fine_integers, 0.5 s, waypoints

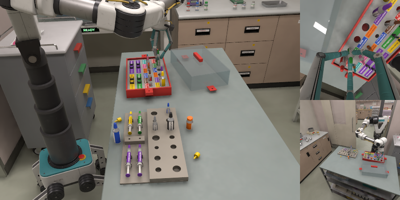R 567 -92 81, -5 2 -100, -97 22 5, 12, tips 0 -10 199, 11 7 199, -12 8 199. Base. Camera 151 -1183 629, 26 78 -57, 94 -34 -4
56734,-9168,8092,19468,-24366,-715,1239,0,-1032,19902,1113,670,19917,-1227,767,19883,0,0,0

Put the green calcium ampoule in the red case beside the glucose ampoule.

56721,-9147,6536,19470,-24378,-700,0,0,-16,19577,-478,-150,19312,457,-122,19199,2,2,0
